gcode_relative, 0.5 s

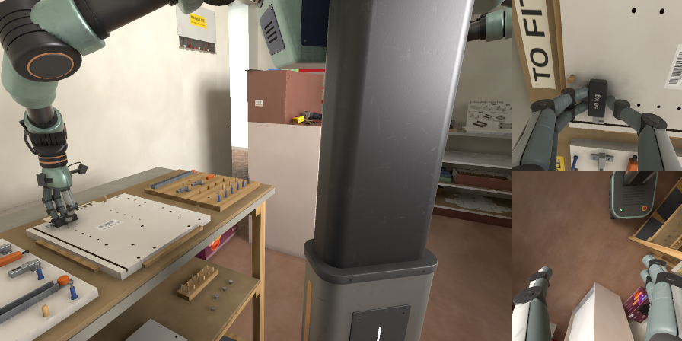R 351 -379 280, 0 0 -100, 0 100 0, 126, tips 0 -75 146, 12 74 147, -12 74 147. L 280 672 52, 4 5 -100, -61 -79 -6, 23, tips 0 21 144, 12 -20 146, -12 -20 146. Base. Camera -498 266 393, 94 -16 -29, -17 -99 0

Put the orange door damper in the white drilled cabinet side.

T1 G91 G1 X-0.6 Y-0.1 Z0.2
T2 G91 G1 X29.8 Y-37.6 Z27.4 A0.0 B0.0 C0.0 S31.3
T2 M100 (thumb) 0.0 4.2 0.4
T2 M100 (index) 0.0 -3.9 0.1
T2 M100 (middle) 0.0 -2.9 0.1
